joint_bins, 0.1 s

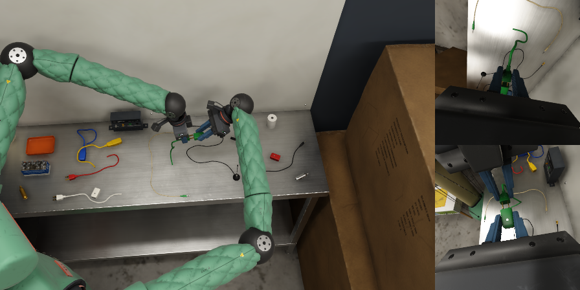R joints 73 30 -64 76 -60 102 97, 836 -80 210, -53 52 -67, 71 71 0, 24. L joints 114 22 -117 99 107 -63 -157, 792 -35 210, 9 -10 -99, 73 69 0, 20. Torso joints 737. Camera 71 -615 1624, 46 27 -85, 53 -85 2

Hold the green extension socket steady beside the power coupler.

128 128 128 128 128 128 128 1 128 128 128 128 128 128 128 1 128
